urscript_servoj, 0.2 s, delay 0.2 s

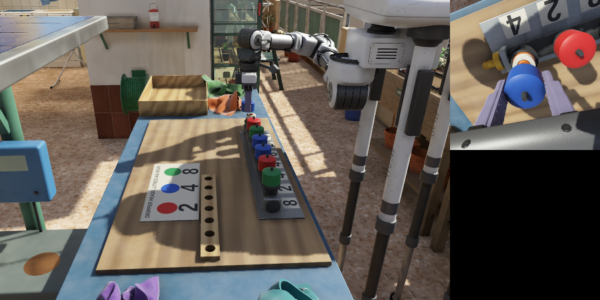R joints 91 99 -69 133 -69 99 -134, 538 -126 136, 1 0 -100, 1 100 0, 45. Torso joints 582. Base. Camera 576 1125 548, 3 -91 -42, -100 -3 0
servoj([1.5929, 1.7269, -1.1997, 2.3282, -1.2077, 1.7228, -2.3376])
rq_move(151)
set_torso([0.582])
set_base([0.000, 0.000, 0.0000])

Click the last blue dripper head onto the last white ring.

servoj([1.6219, 1.7178, -1.1862, 2.3589, -1.1931, 1.7293, -2.3335])
rq_move(173)
